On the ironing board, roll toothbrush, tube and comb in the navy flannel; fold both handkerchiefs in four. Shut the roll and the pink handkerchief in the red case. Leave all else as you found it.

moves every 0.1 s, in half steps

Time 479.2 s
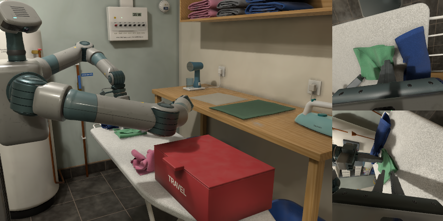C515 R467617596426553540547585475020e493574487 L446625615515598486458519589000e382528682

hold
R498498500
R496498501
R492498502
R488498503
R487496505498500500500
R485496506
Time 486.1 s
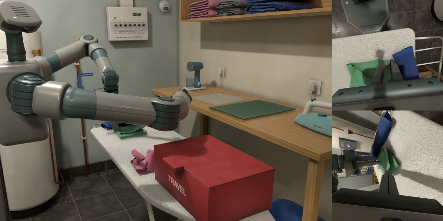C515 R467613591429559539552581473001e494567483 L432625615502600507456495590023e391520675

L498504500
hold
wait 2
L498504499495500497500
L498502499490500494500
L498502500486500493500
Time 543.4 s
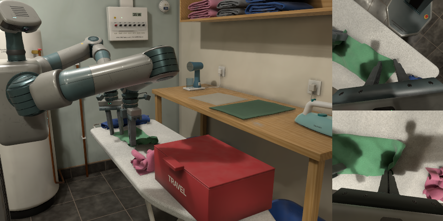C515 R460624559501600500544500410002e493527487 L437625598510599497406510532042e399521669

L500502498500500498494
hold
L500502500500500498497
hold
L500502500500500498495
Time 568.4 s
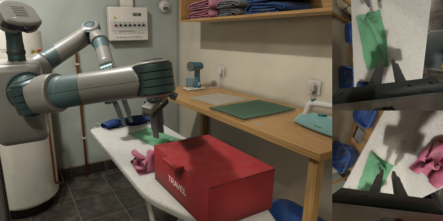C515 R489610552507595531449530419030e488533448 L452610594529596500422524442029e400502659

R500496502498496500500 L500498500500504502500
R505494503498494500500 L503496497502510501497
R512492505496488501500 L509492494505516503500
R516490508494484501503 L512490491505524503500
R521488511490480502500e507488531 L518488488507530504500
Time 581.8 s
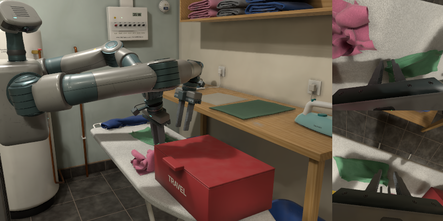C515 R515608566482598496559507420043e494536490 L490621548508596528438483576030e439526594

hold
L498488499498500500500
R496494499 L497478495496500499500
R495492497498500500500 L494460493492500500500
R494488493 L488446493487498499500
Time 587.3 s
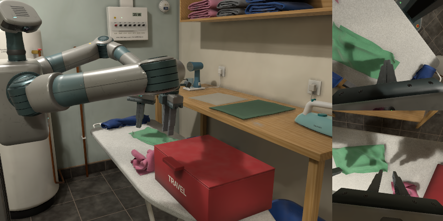C515 R499607548491599506544509411037e491532460 L464614594486599503403486519000e418521650

L498478500
hold
L498492500
hold
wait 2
L496498501500504498500e498496500
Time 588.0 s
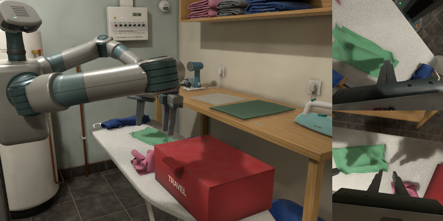C515 R499607548491599506544509411037e491532460 L464612594486599503403486519000e417519650

L494498501499508496500
L490500500500516492500
L487502499501522487500
L485504499501528485500
L484504500500534484500
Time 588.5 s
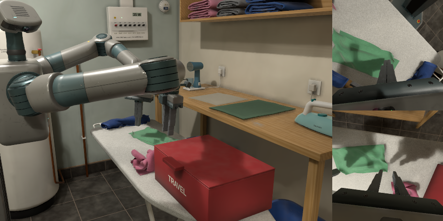C515 R499607548491599506544509411037e492532460 L463613594492600504405491529000e415517652

L484506500500536482500
L485508499502538481500
L485508497502538483500
L485510497505540485500
L485510499507540488500e495496503
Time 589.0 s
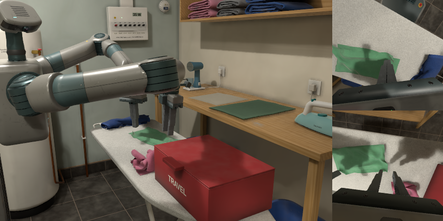C515 R499607548491599506544509411037e491533460 L461614593505600506415501553000e412517655

L485514499510540489500
L487516499512540491500
L487518499513538493500
L488522501513536493500
L488524501511532493500
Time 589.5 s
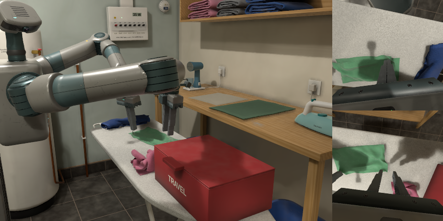C515 R499607548491599506544509411037e491533460 L458618593514599511432501574000e413517654

L490528500507522496500
L492528500
L494524499
L496518499
hold
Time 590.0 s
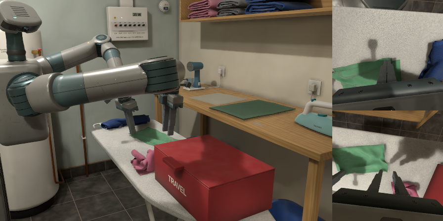C515 R499607548491599506544509411037e491533460 L457623593516598512440500580000e414519654

hold
L498500500
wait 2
L498500500
hold
L498502500
hold
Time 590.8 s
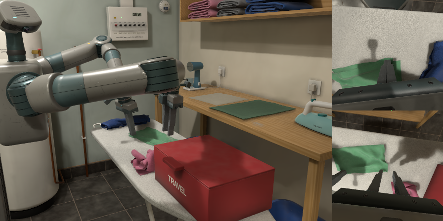C515 R499607548491599506544509411037e491533460 L457624593516598512440500580000e414520654

L498502500
L499502502
hold
hold
L498500500
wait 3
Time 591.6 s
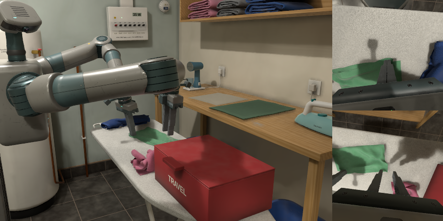C515 R499607548491599506544509411037e491533460 L458625593516598512440500580000e415521654

L498500500
L498502500
hold
L497502503
L494502508
L492502510
L491502513
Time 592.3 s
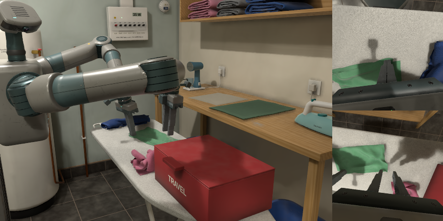C515 R499607548491599506544509411037e491533460 L457625594516598512440500580000e414521655

L489502515
L489502515
L489502515
L489502515
L489502515
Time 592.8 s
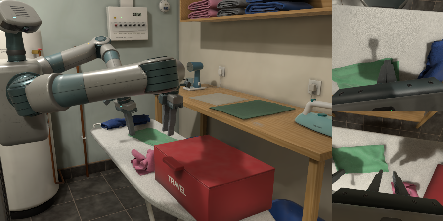C515 R499607548491599506544509411037e491533460 L456625596516598512440500580000e412521657

L488502517
L488502517
L488502517
hold
hold
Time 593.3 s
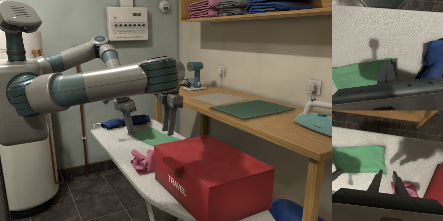C515 R499607548491599506544509411037e491533460 L455625599516598512440500580000e410521659

hold
hold
R501498506500498500500 L495492503502502500500
R506498515500498500497 L495482503502504500506
R513500528499494502500 L498466499502506500500
R518500539499494502497 L502452491502506500509
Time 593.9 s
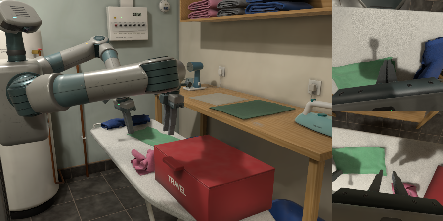C515 R500607549491599506545509411034e492533462 L454624599517598512441500580002e410520659

R524506548497492503500 L513448476
R527510553496490501500 L526448463502502501507
R527516553496490501500 L535454450
R526518547496490501500 L541460441503500503507e542476436
R520520540496490501500 L544470436
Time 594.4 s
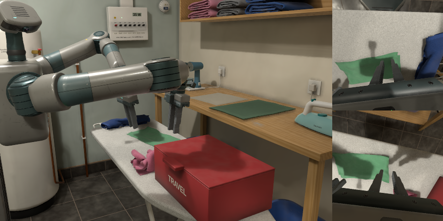C515 R505609558488599503550508414033e494535475 L459615593516598513442498582025e413514652

R516520533496490501497 L548478433504500501505
R513520528496492501500 L550486433504498501500
R510518524 L549492431502498501505
R507518519498496499500 L550496433502498501500
R506518517498496499500 L550498433502500501505
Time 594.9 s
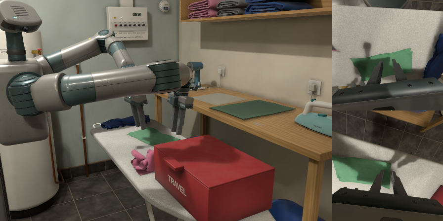C515 R509614565487599499555507417030e494537484 L470611579514598516441495581035e423513637

R503518514 L552498432502500501500
R503518512498498499500 L550500433504500501505e542516418
R502520510498498499500 L550500434504500501500e540516416
R501524506498496499500 L550500434504500501500e536516417
R499528504 L545500440
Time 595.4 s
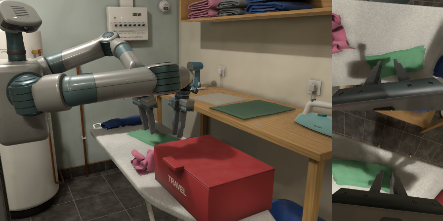C515 R510618567488599497557505418030e495539488 L480611565512597519441492581045e431516621

R497532503 L540502445
R496532501 L531504458
R496526501 L521506468
R498516500 L512504481
hold
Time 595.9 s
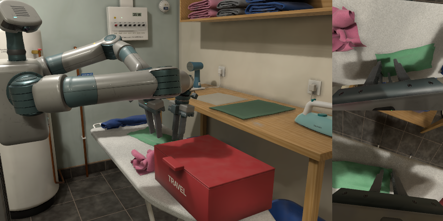C515 R510624567488599497558504418030e495543489 L487612557512597520441491581045e435519612

hold
hold
hold
R496500501
R496502501
R496504501
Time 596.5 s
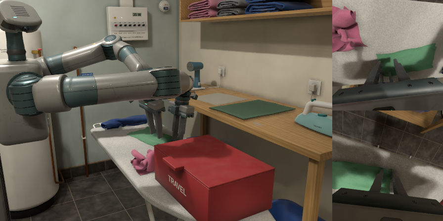C515 R510624567488599497558504418030e495543489 L487613556512597519441491581045e435519611

R496506501
R496506501
R496506501
hold
hold
R496504501498500500496
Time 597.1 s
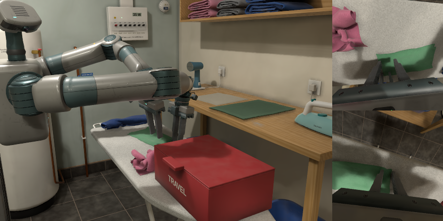C515 R510625567488599497558504418029e495543489 L487613556512597519441491581045e435519611

R495504503
R495504503500500502495
R493504504500500502500
R493502504500500500495
R493504506
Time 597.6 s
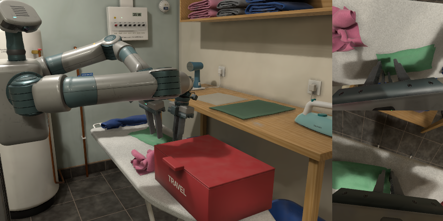C515 R509625568488599497557504418018e495543489 L487613556512597519441491581045e435519611

R493502506500500500495
R493502506
R491502506500500502496
hold
R491504506500500500497
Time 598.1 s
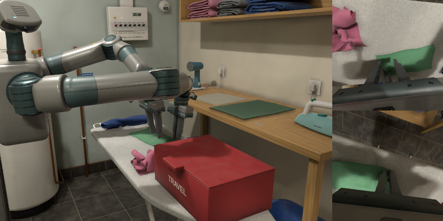C515 R509625569488599497557504418011e495543490 L487613556512597519441491581045e435519611

hold
R493504506500500500497
hold
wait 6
R496496501
R494494501499500502500
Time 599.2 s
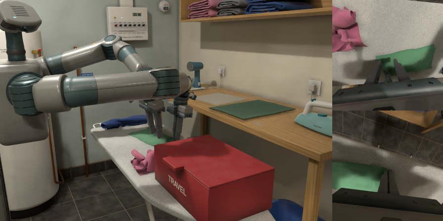C515 R508625569488599497557504418002e495543491 L487613556512597519441491581045e435519611

R495486503497498503500
R495476503495498503500
R493466506493498504500
R492460508493500504500
R490458511493500504500
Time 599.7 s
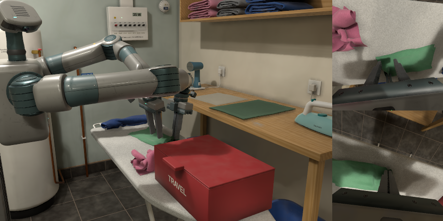C515 R508621570486599493558503418002e494541494 L487613556512597519441491581045e435519611

R489458513493500504500
R487458515493500504500
R485460516493500504500
R484462518493500504500
R482464521495500505500
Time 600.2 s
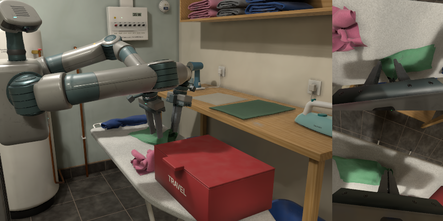C515 R506613573483598488558500418002e493538499 L487613556512597519441491581045e435519611

R482466521495500505500
R484470518
R485478516497500503500
R488484511
R492490508
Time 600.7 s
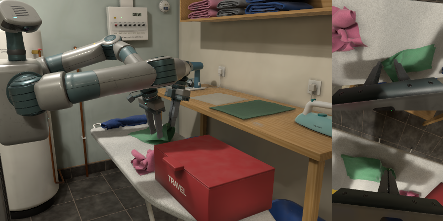C515 R503608576480597486558500418002e492536504 L487613556512597519441491581045e435519611

hold
hold
hold
hold
hold
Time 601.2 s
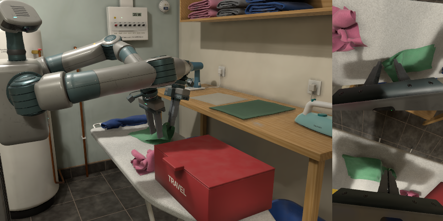C515 R503608577480597486558500418002e492535505 L487613556512597519441491581045e435519611

R499500496
R501504494502498500500
R503510489501498498500
R505516485503500495500
R507522480503500495500
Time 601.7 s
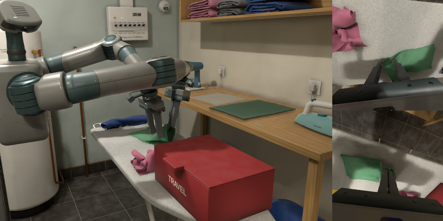C515 R504609575481597487558500419002e492536503 L487613556512597519441491581045e435519611

R507526478505500495500
R509530477505500495500
R509532479505500495500
R508532482505500497500
R506532484505500497500
